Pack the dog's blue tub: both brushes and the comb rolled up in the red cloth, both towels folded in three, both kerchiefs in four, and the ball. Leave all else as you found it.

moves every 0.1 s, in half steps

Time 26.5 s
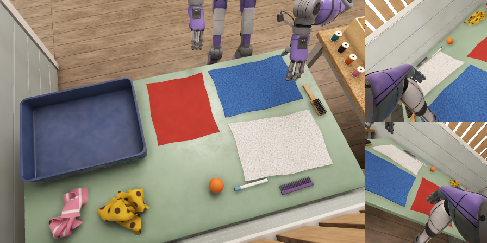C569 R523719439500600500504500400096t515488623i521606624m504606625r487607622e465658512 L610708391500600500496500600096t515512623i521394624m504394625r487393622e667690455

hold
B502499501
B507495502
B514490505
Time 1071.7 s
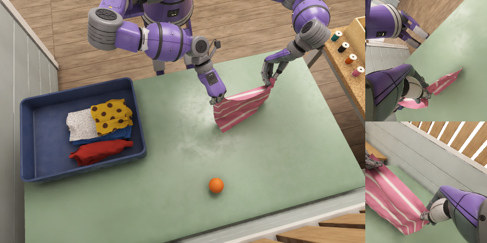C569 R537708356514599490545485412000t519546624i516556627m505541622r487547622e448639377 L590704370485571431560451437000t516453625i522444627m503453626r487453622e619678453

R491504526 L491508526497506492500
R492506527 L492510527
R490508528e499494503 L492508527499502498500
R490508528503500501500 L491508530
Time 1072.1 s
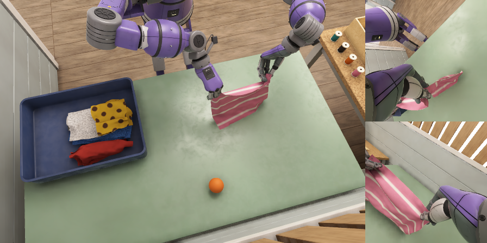C569 R535710362514599490545485412000t519546624i516556627m505541622r487547622e447638377 L588705376486570430557448436000t516453625i522444627m503453626r487453622e621677459

R492506527 L491508530
R492506527503500501500 L493510529502502499500
R492506527502500503500 L492510527
R492506527504500502500 L490510528
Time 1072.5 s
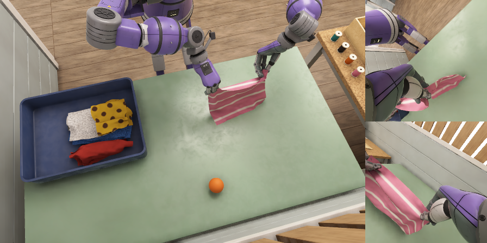C569 R533711368513599492545487412000t519546624i516556627m505541622r487547622e447638377 L586708382486571431556448436000t516453625i522444627m503453626r487453622e622676465

R492506527 L491508530
R491506526503500501500e501494502 L494508526
R496504515 L496504515
hold
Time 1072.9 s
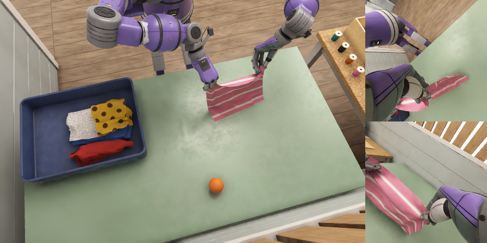C569 R532712373513599494545488411000t519546624i516556627m505541622r487547622e448637378 L584709387486571431556448436000t516453625i522444627m503453626r487453622e622674470

hold
hold
hold
hold
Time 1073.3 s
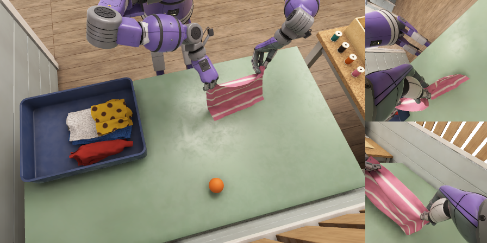C569 R532712373513599494545489411000t519546624i516556627m505541622r487547622e448638378 L584709387485571431556449435000t516453625i522444627m503453626r487453622e622674470

hold
hold
hold
hold
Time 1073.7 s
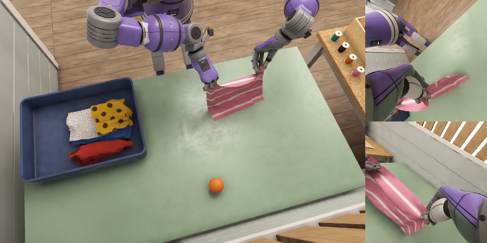C569 R532712372513599494545489411000t519546624i516556627m505541622r487547622e448638378 L585709387485571431556449435000t516453625i522444627m503453626r487453622e622674470

R498508508501500502500 L501508512503494505500
R500516517 L500516524509490510500
R502518521501500502500 L499520530512488514500
R501516519 L500520529513486515500
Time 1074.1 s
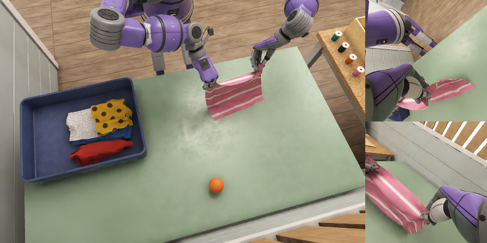C569 R532715376512599494545490411000t519546624i516556627m505541622r487547622e450639377 L584712392485574435565458437000t516453625i522444627m503453626r487453622e622673474

R501518519501500502500 L499520527513486515500
R501520519 L499520527512486514500
R501520519503500501500 L501518526512486514500
R501520519504498502500 L501520526513486515500
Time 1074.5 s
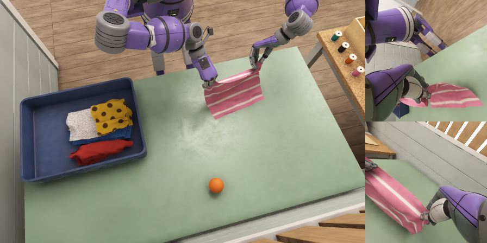C569 R532719380511599496545491411000t519546624i516556627m505541622r487547622e453641376 L584717398483578440576471441000t516453625i522444627m503453626r487453622e622670480

R500518517 L498522523514486517500
R498518516501500502500e514502500 L499520520513484515500
R501518516 L500520522515484514500
R501518516501500502500 L499518520513484513500
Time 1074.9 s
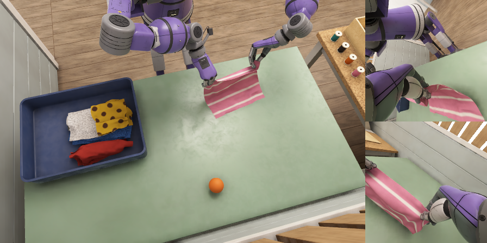C569 R532723384510599497546493411000t519546624i516556627m505541622r487547622e456643376 L584721403481582446585486449000t516453625i522444627m503453625r487453622e621668484

R500518514503500501500 L498520518513484513500
R499518513 L498520518515484514500
R499518513501500502500 L500518517515484514500
R499518513501500502500 L500518517515484512500
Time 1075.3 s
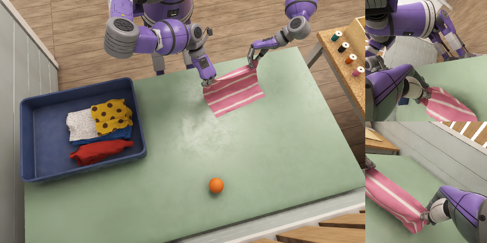C569 R532727387509600498546494411000t519546624i516556627m505541622r487547622e458646375 L583726407478585453591500459000t516453625i522444627m503453625r487453622e621667486

R501516512 L500518514515484512500
R501516512503500501500 L499518513513484513500
R501516512 L499518513515484512500
R500516510e504520495 L499518513515484512500
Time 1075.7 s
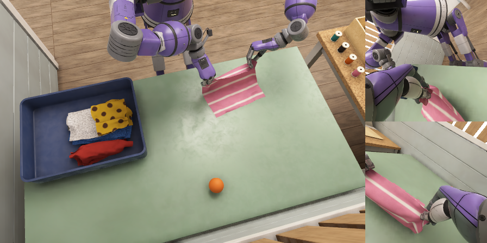C569 R532731389509600500545496411000t519547624i516556627m505541622r487547622e460649374 L583730410476588460595512471000t516453624i522444627m503453625r487453622e621666487

R500514510e499530491 L500516510515484512500
R500512507e498528494 L500514507514484510500
R501508504e499514496 L499510503509490506500
Re498508497
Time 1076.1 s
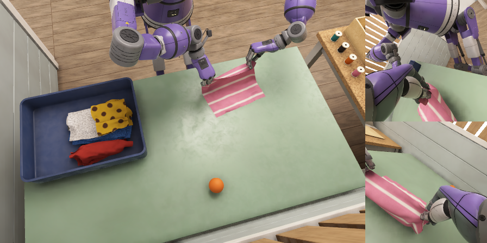C569 R532733391509600500545496411000t519547624i516556627m505541622r487547622e461654373 L583733411474590465596520481000t516453624i522444627m503453625r487453622e621666488

R498500501
hold
hold
hold
R507502496504500502500 L506502498505490504500
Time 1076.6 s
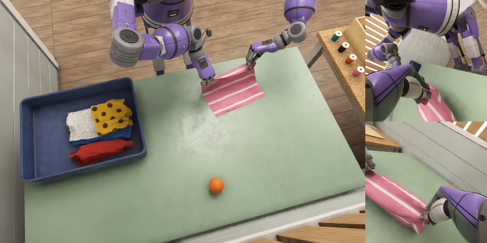C569 R532733391509600500545496411000t519547624i516556627m505541622r487547622e460655373 L583733411474590465596520481000t516453624i522444627m503453625r487453622e621667488

R513504491507502503500 L508506494512482507500
R515506490508502504500 L510508491514480507500
R514508488508502504500 L512508489513480508500
R513510484508502504500 L513510487513480508500
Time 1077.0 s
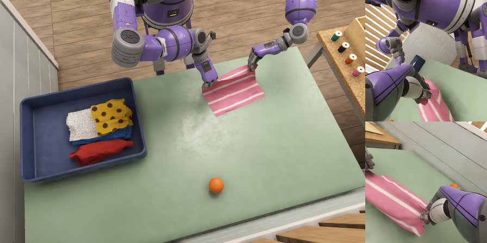C569 R535734389506600505544502410000t519547624i516556627m505541622r487547622e461655373 L585734410474592470596526497000t516452624i522444627m503453625r487453622e621668487

R515512483508502504500 L510512483514480507500
R514514478509504506500e511502502 L513514479516480509500
R515514475510504508500 L513516477516480509500
R514516474512502507500 L512518475514482507500
